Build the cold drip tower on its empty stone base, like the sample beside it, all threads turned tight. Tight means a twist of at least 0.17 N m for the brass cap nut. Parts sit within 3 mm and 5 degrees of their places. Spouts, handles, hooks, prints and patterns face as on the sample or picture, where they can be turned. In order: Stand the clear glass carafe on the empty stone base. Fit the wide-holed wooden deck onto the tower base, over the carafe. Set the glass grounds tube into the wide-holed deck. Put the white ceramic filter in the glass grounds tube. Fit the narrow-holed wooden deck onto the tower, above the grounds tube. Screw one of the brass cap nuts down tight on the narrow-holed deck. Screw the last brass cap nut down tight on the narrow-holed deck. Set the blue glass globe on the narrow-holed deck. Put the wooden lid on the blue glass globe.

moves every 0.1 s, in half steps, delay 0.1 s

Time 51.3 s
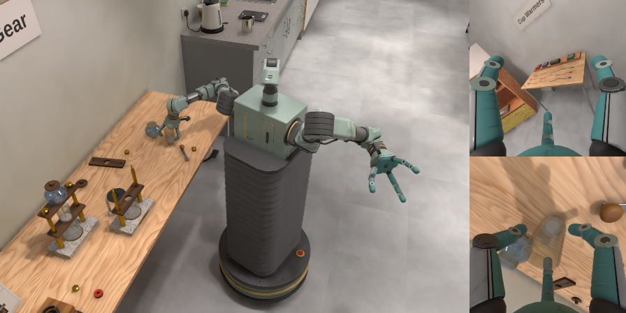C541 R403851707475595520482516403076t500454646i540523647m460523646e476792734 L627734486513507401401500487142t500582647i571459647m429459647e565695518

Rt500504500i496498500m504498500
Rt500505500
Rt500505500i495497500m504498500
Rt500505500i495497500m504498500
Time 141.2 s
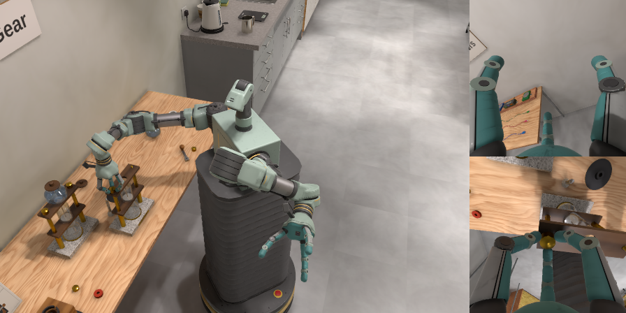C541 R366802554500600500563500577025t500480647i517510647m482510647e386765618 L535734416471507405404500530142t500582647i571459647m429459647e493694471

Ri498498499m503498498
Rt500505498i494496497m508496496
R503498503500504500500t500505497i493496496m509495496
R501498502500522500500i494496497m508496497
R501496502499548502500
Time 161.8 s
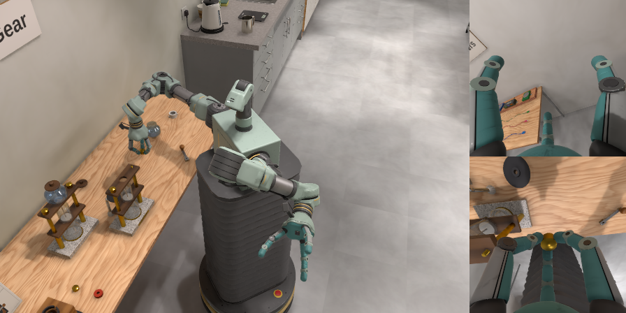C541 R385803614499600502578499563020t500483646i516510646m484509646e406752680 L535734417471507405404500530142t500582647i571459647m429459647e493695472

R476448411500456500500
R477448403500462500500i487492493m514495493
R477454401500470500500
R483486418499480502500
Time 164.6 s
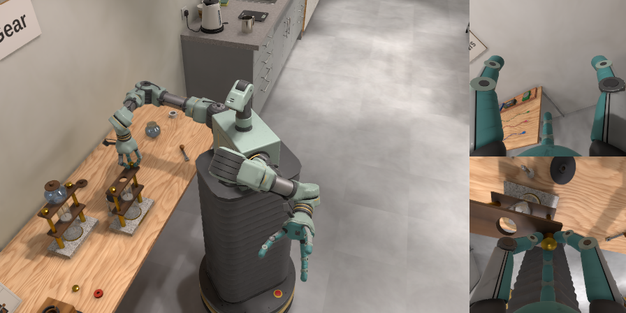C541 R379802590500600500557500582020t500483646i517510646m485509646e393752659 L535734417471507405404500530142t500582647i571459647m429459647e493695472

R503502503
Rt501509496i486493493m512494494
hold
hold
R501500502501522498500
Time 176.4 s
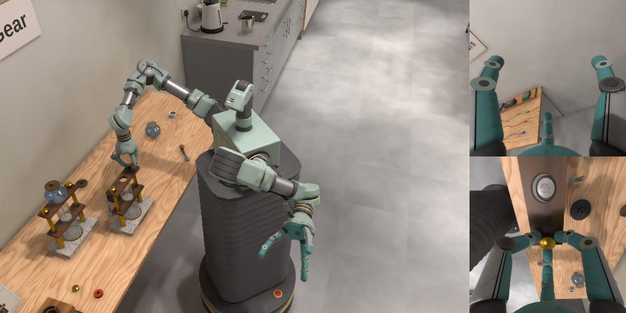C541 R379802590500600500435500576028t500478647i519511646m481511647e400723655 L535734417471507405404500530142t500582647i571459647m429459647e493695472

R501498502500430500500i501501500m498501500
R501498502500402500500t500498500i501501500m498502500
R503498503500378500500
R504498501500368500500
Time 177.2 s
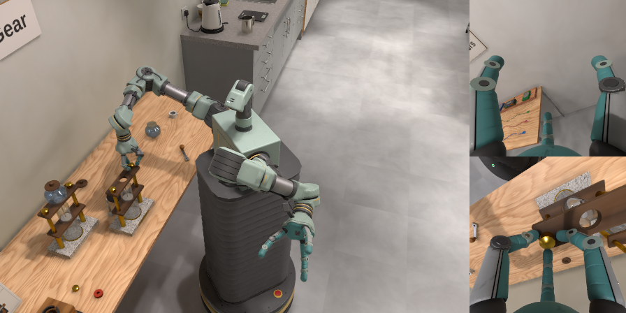C541 R379802590501600500412500453034t500475646i521513646m478513646e397735658 L535734417471507405404500530142t500582647i571459647m429459647e493695472

R501498502499368502500
R502498501500368500500
R502498501500366500500
R502498501500366500500
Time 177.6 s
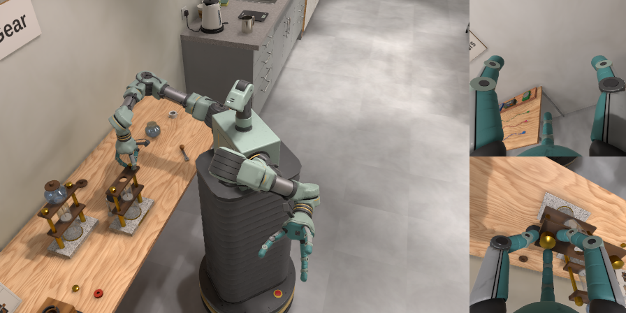C541 R379802590500600500474500403035t500475646i522512646m478513646e395741659 L535734417471507405404500530142t500582647i571459647m429459647e493695472

R501498502500366500500
R503498503500366500500
R504498501500366500500
R502498501498366499500
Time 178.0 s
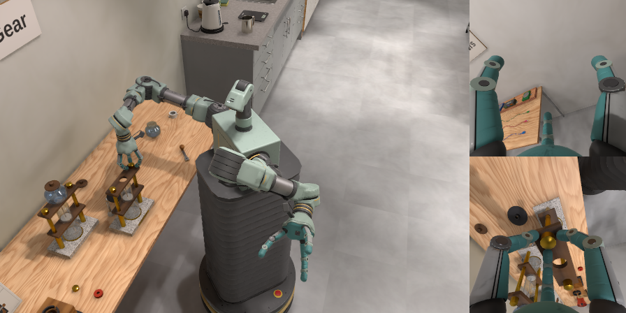C541 R379802590500600500553500415035t500475646i522512646m478513646e394747659 L535734417471507405404500530142t500582647i571459647m429459647e493695472

R502498501498366499500
R502498501500366500500
R502496501499366502500
R502496501499366502500
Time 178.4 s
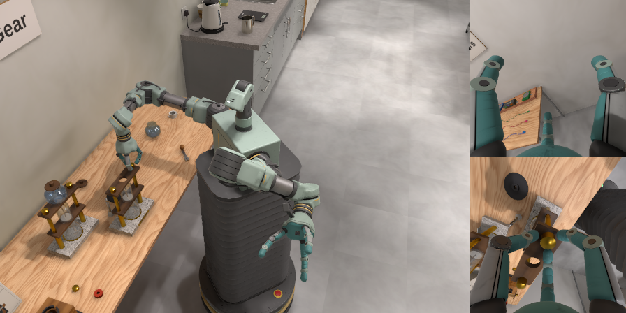C541 R379802590500600500598500482035t500475646i522512646m478513646e393753659 L535734417471507405404500530142t500582647i571459647m429459647e493695472

R502498501498368499500e493544489
R504498501500368500500
R504498501500366500500
R501498502499366502500
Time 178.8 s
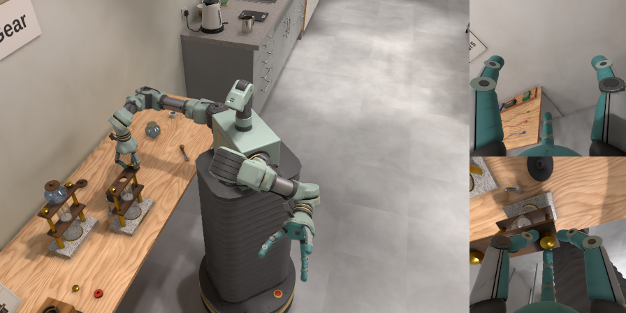C541 R379802590500600500581500559035t500475646i522512646m478513646e392760657 L535734417471507405404500530142t500582647i571459647m429459647e493694472

R501498502500378500500t500504500i494497500m504498500
R502498501500402500500i492496500e497514491
R502498501500434500500t500504500i497498500m504498500
R502498501500466500500t500504500i496498500m504498500
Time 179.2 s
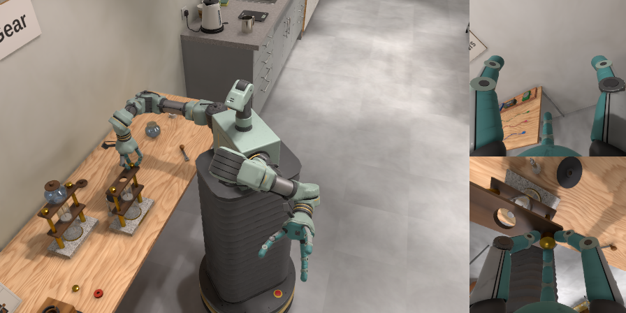C541 R379802590500600500533500594027t500478646i517510646m481511646e392763656 L535734417471507405404500530142t500582647i571459647m429459647e493695472

Rt500504500i501500500m504498500
R502496501500498500500t500501499i498499499m502499499
Rt500503498i494496497m506497497
Rt500507497i490494495m510495495
R502498501500512500500t500505498i493496497m507496497
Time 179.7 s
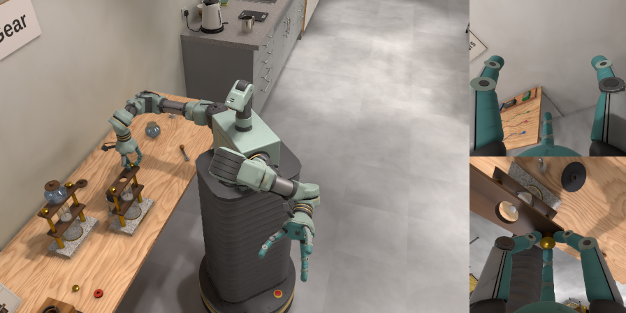C541 R379802590500600500524500597023t500481646i516509646m483510646e392763656 L535734417471507405404500530142t500582647i571459647m429459647e493695472

R502496501500532500500
R502496501500562500500
R502496501500592500500t500503499m506496497
R502496501500614500500
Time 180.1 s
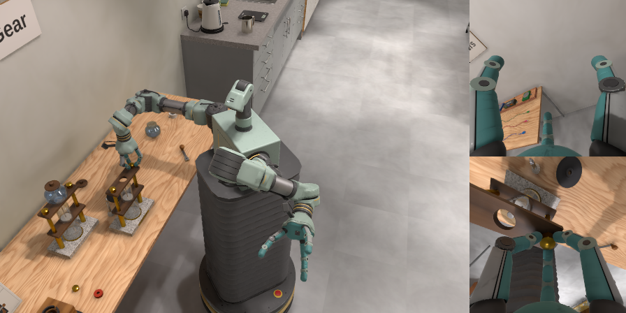C541 R379802590501600500553500585022t500481646i516509646m483510646e392761657 L535734417471507405404500530142t500582647i571459647m429459647e493695472

R502496501500624500500
R502496501500626500500
R502496501500626500500t500504498i493497497
R502496501502626501500t500505498i492496496m507495496
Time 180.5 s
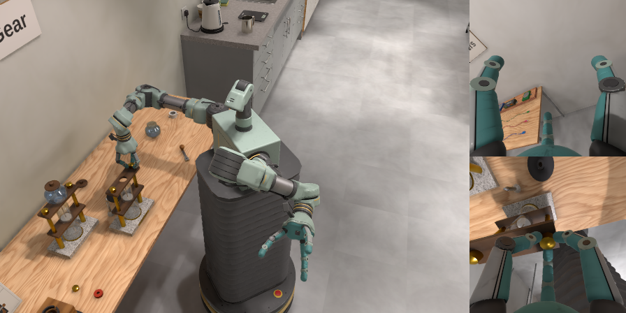C541 R379802591501600500597499525022t500481646i516509646m483510646e393754659 L535734417471507405404500530142t500582647i571459647m429459647e493695472

R502496501502626501500t500506498i491496496m508494496
R502496501502626501500
R502496501499626502500
R502496501499626502500
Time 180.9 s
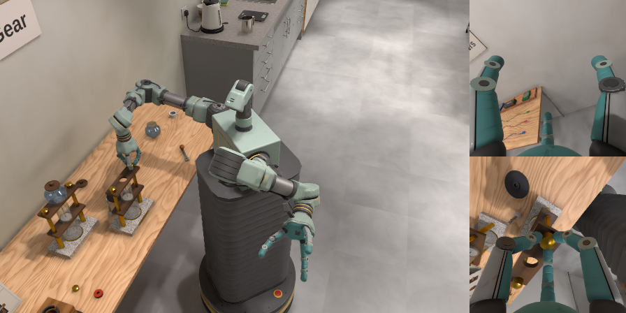C541 R379802591500600500587500450022t500481646i516509646m484510646e394748659 L535734417471507405404500530142t500582647i571459647m429459647e493695472

R502496501500626500500
R500496500500626500500
R500496500500626500500
R500496500500626500500
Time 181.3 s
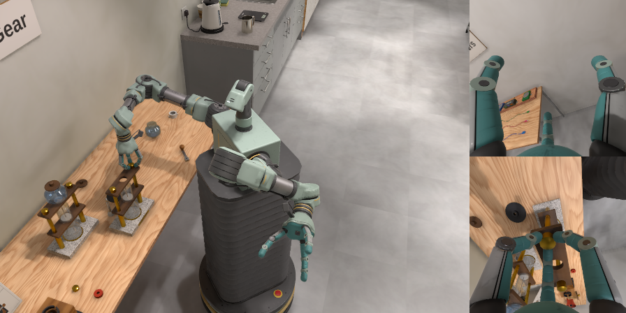C541 R379802590500600500536500407022t500481646i516509646m484510646e395744659 L535734417471507405404500530142t500582647i571459647m429459647e493695472

R502496501500626500500
R500496500500628500500
R502496501500628500500
R502496501500626500500
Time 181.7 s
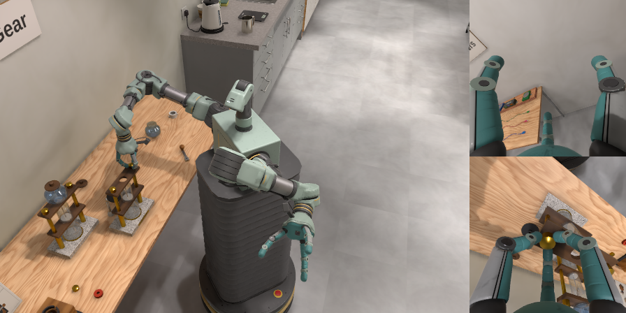C541 R379802590500600500451500413022t500481646i516509646m484509646e396737658 L535734417471507405404500530142t500582647i571459647m429459647e493695472

R501496502500626500500
R501496502502626501500
R501496502500626500500t500506497i490498496m507495496
R502496501500626500500
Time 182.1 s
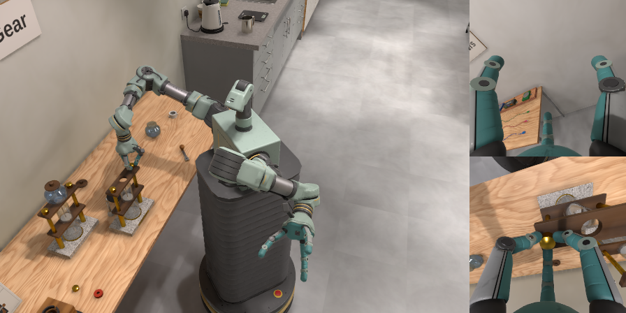C541 R379802590500600500404500471022t500481646i516509646m484509646e398730657 L535734417471507405404500530142t500582647i571459647m429459647e493695472

R501496502500626500500e505478491
R501496502502626501500
R501496502502626501500
R501496502500614500500e507472485
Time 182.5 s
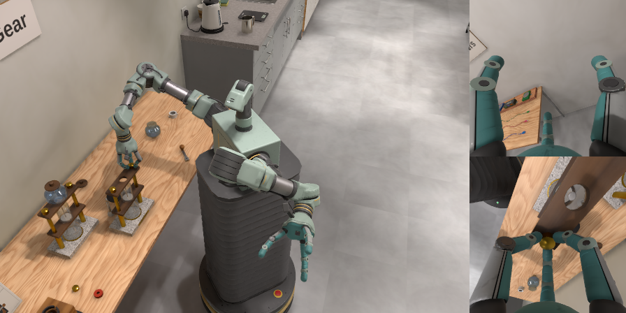C541 R379802590500600500411500546022t500481646i515509646m483509646e399725656 L535734417471507405404500530142t500582647i571459647m429459647e493695472

R501496502500594500500
R501496502500564500500
R502496501500534500500
hold
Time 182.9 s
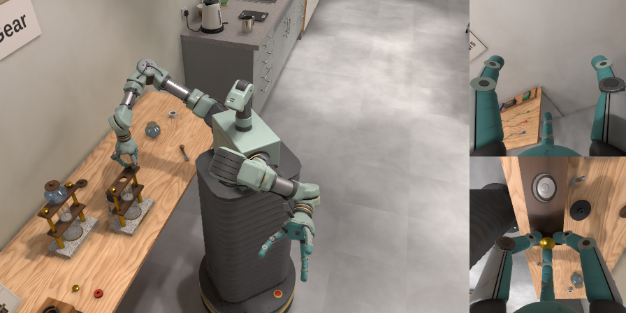C541 R379802590500600500441500581022t500481646i515509646m483509646e400722654 L535734417471507405404500530142t500582647i571459647m429459647e493695472

Ri492496496m509496496
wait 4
R503494503
hold
hold
hold
R503494503500498500500t500503499i496498498m505498498
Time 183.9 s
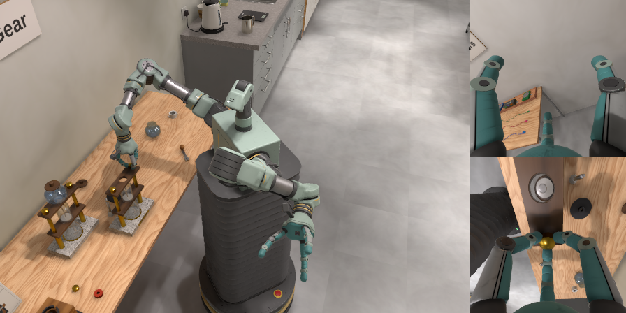C541 R379802590500600500442501581022t500481646i515509646m483509646e400722654 L535734416471507405404500530142t500582647i571459647m429459647e493695472

R503494503500496500500t500501500i499500500m501500500
R504494501500488500500t500499500i501501500m499501500
R504496501500480500500t500497500i502501500m497501500
R504496501500464500500t500496499i503502499m497502499
R501498502500444500500
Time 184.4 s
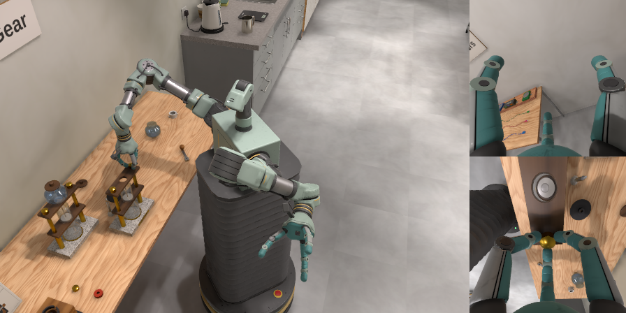C541 R379802590501600500435501576027t500478646i518511646m481510646e400722655 L535734417471507405404500530142t500582647i571459647m429459647e493695472

R502498501500414500500t500499500m498501500
R502498501499390502500i502501500
R502498501499374502500t500499501i502501501m499501501
R501498502500368500500
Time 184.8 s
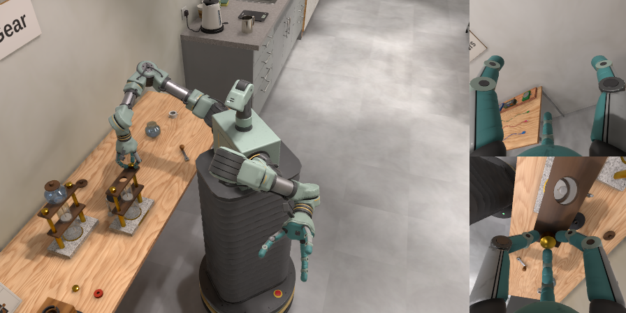C541 R379802590500600500405500533032t500476646i520512646m479511646e399728657 L535734417471507405404500530142t500582647i571459647m429459647e493695472

R501498502500366500500
R502498501500366500500t500499500i501500500
R502498501498366499500
R502498501500366500500
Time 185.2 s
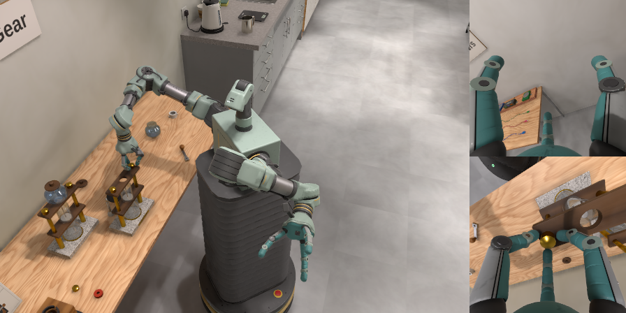C541 R379802590500600500412500453034t500475647i522513646m478512647e397735658 L535734417471507405404500530142t500582647i571459647m429459647e493695472

R501498502500366500500
R504498501500366500500
R504498501500366500500
R502498501500368500500
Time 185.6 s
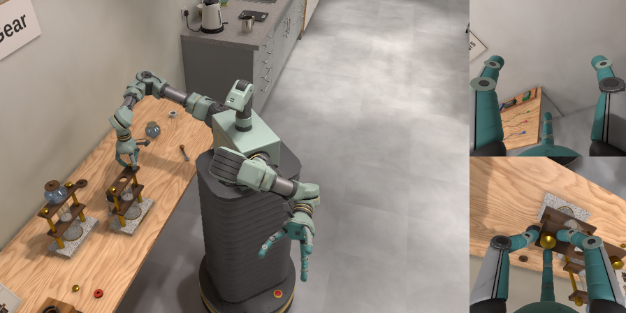C541 R379802591500600500474500403035t500475647i522513646m478512647e395741659 L535734417471507405404500530142t500582647i571459647m429459647e493695472

R502498501500368500500
R501498502500368500500
R502498501498366499500
R502498501498366499500
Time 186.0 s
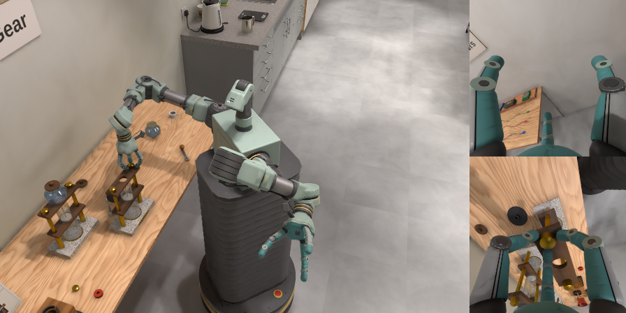C541 R379802591500600500553500415035t500475647i522513646m478512647e394747659 L535734417471507405404500530142t500582647i571459647m429459647e493695472

R502498501500366500500
R501496502499366502500
R502496501499366502500
R504498501500366500500
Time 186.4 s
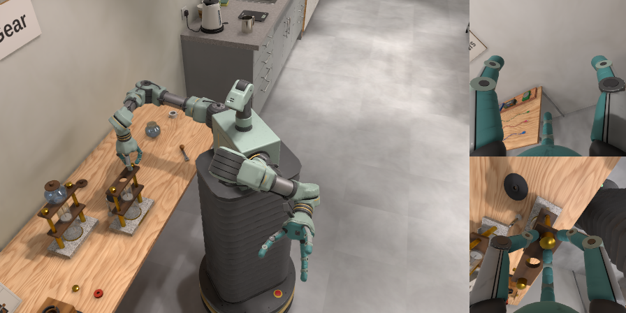C541 R379802591500600500598500481035t500475647i522513646m478512647e393753659 L535734417471507405404500530142t500582647i571459647m429459647e493695472

R504498501500366500500e493544489
R502498501500366500500
R502498501498366499500
R502498501500370500500t500504500i497498500m504498500
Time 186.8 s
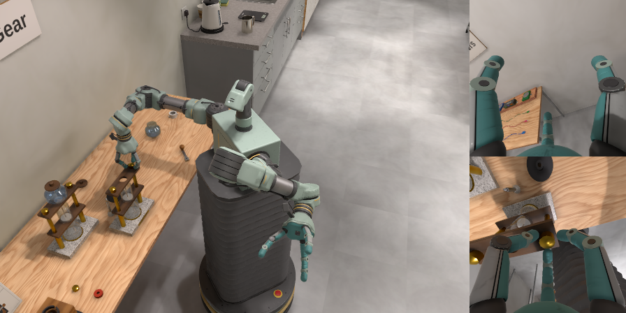C541 R379802590500600500581500559035t500475647i522513646m478512647e392760657 L535734417471507405404500530142t500582647i571459647m429459647e493695472

R501498502500390500500t500505500i496498500m505498500
R502498501500416500500t500505500i496498500m505497500e497514491
R502498501500452500500t500505500i496498500m505497500
R502498501500478500500t500501500i496498500
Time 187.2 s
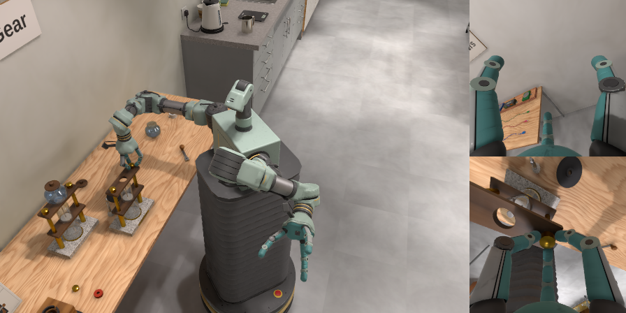C541 R379802590500600500529500596026t500479647i518511646m482510647e392763656 L535734417471507405404500530142t500582647i571459647m429459647e493695472

Rt500501500i499499500m502499499
Rt500505498i496497498m506497497
Rt500509496i492495495m511495494
Rt500510496i490494495m512494494
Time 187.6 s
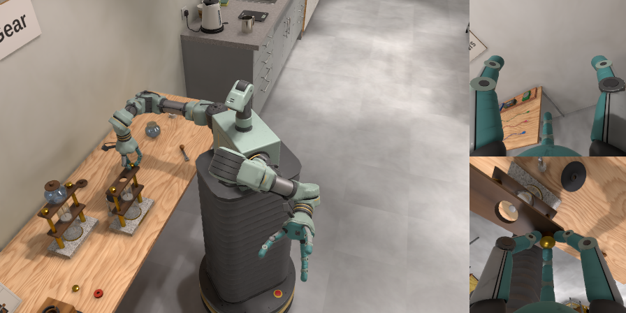C541 R379802591500600500524500597024t500480647i517510647m483509647e392763656 L535734417471507405404500530142t500582647i571459647m429459647e493695472

Rt500509496
R504496501500512500500t500507497i493496496m509495495
R504496501500534500500t500505498i495496498m507495497
R504496501500568500500
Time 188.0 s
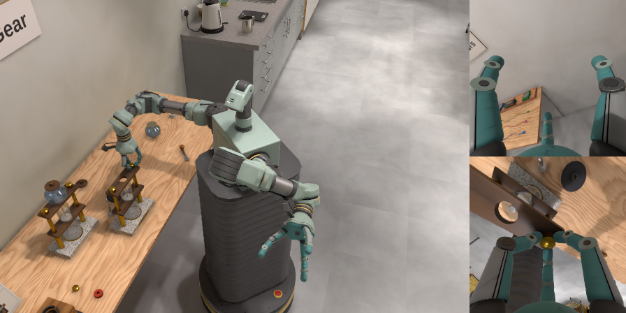C541 R379802590500600500528500596022t500481646i517510646m484509646e392763657 L535734417471507405404500530142t500582647i571459647m429459647e493695472

R501496502499600502500i494497498
R501496502500622500500
R501496502500632500500
R502496501500636500500i493497497m507495496
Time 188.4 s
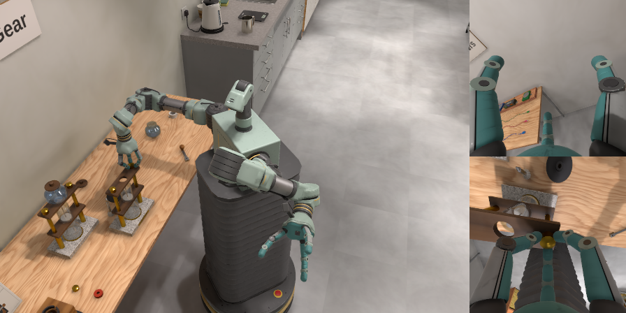C541 R379802590500600500577500563022t500481647i517509646m484509647e393757658 L535734417471507405404500530142t500582647i571459647m429459647e493695472

R502496501500636500500t500507497i492497496m509495495
R502496501500636500500t500508497i491496496m510494495
R501496502500636500500m509494495
R501496502502636501500
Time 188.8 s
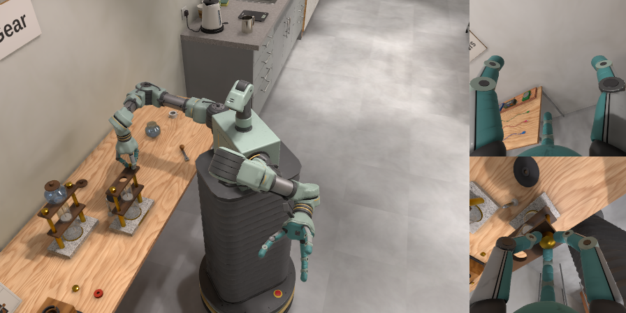C541 R379802590500600500600500496022t500481647i517509646m484509647e393752659 L535734417471507405404500530142t500582647i571459647m429459647e493695472

R502496501502636501500
R504496501500636500500
R504496501500636500500
R503496503500636500500
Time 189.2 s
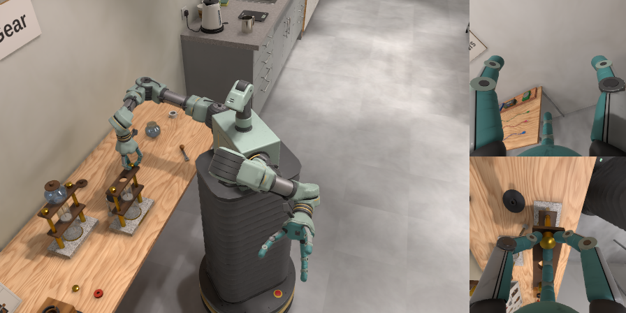C541 R379802590500600500555500417022t500481647i516510646m484509647e395744659 L535734417471507405404500530142t500582647i571459647m429459647e493695472

R502496501500636500500
R502496501500636500500
R502496501500636500500
R502496501500636500500
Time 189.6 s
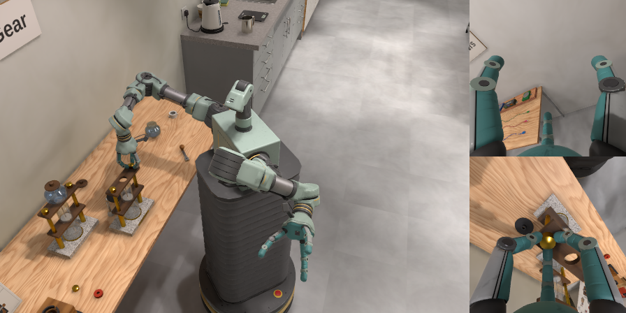C541 R379802590500600500475500403022t500482647i516510646m484509646e396738659 L535734417471507405404500530142t500582647i571459647m429459647e493695472

R502496501502636501500
R504496501502636501500
R502496501500636500500
R503496503500636500500
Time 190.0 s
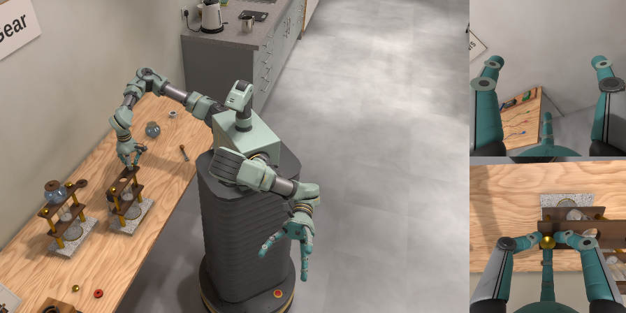C541 R379802590500600500412500453022t500482647i516510646m484509646e398731657 L535734417471507405404500530142t500582647i571459647m429459647e493695472

R502496501500636500500e505472489
R504496501502636501500e503482490
R502496501500636500500
R502496501500622500500
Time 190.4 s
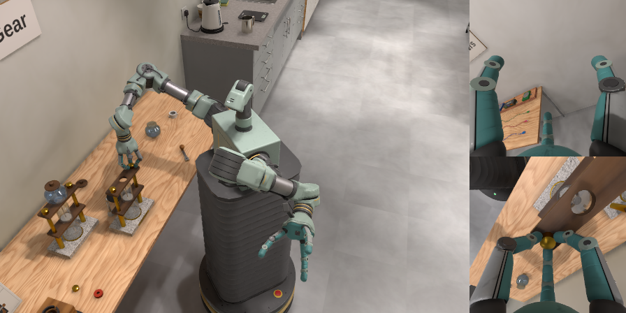C541 R379802590500600500406500534022t500482647i517510646m484509646e399727656 L535734417471507405404500530142t500582647i571459647m429459647e493695472

R502496501500600500500
R502496501502568501500
R501496502500536500500t500506497i493496497m508494496
Rt500504498i495497498m506495497
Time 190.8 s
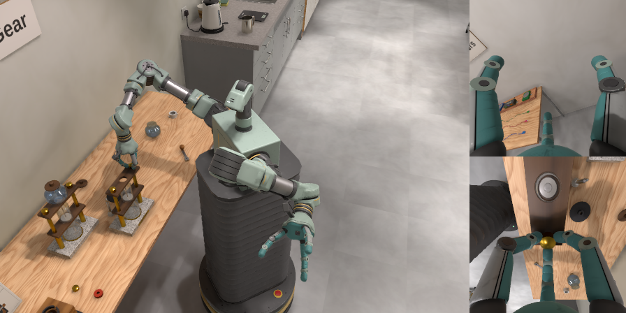C541 R379802590500600500440500580022t500482647i517510646m484509646e400722654 L535734417471507405404500530142t500582647i571459647m429459647e493695472

R501496502500502500500
R504496501
Rt500506497i494498498
hold
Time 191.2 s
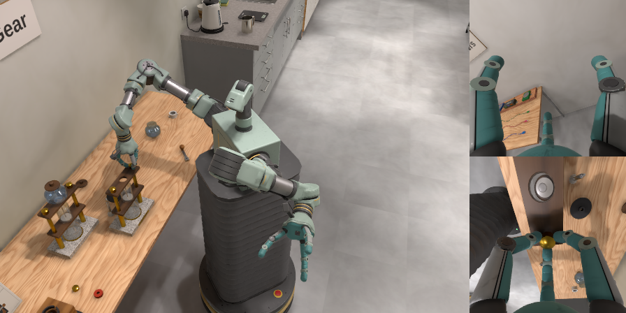C541 R379802591500600500442500581023t500481647i517509646m484509647e400722655 L535734417471507405404500530142t500582647i571459647m429459647e493695472

Rt500503499i497499499m503498499
R502496501500498500500t500500501i500499500m500499500
R502496501500492500500t500498500i501500500m499501500
R502496501500486500500t500497500i502501500m498501500
R504498501500472500500t500496499i503502499m497502499
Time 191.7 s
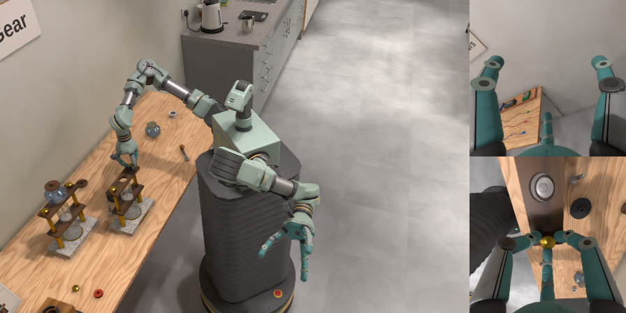C541 R379802590500600500440500580026t500479647i518510647m482510647e400723655 L535734417471507405404500530142t500582647i571459647m429459647e493695472

R502498501500456500500t500496500i504502500m497502500
R502498501500430500500t500497500i502501500m497502500
R502498501498402499500i501501500
R503498503498380499500i501501500
